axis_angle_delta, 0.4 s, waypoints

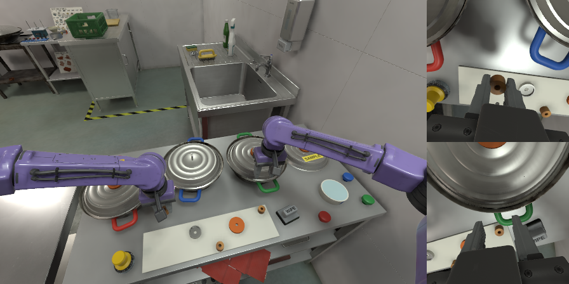R 525 -203 134, 1 0 -100, 6 -100 0, 44. L 417 146 106, 0 -1 -100, 16 -99 1, 25. Base. Camera 132 -3 682, 72 -3 -70, -4 -100 0

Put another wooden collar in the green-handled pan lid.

right position: -8.3 0.5 -3.6; rotation: 0.27 0.96 -0.05 0.6
left position: 6.1 10.6 3.9; rotation: 1.00 0.06 0.07 0.4; gripper: 0.0
base: 0.0 0.0 0.0
